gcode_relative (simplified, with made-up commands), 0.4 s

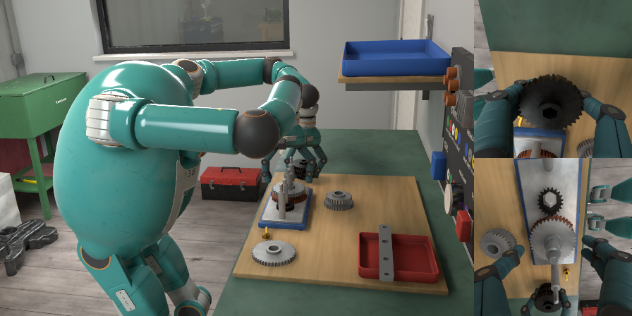R 400 18 94, -1 1 -100, -100 1 1, 90, tips 0 -54 145, 12 53 147, -12 53 147. L 425 200 34, -2 0 -100, 100 0 -2, 44, tips 0 33 145, 12 -27 146, -12 -29 146. Base. Camera 557 -1138 573, -23 91 -34, 97 23 -6

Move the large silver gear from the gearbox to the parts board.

T1 G91 G1 X0.2 Y0.1 Z-22.8 A0.0 B0.0 C0.0 S90.3
T2 G91 G1 X0.0 Y0.0 Z0.0 A0.0 B0.0 C0.0 S28.7
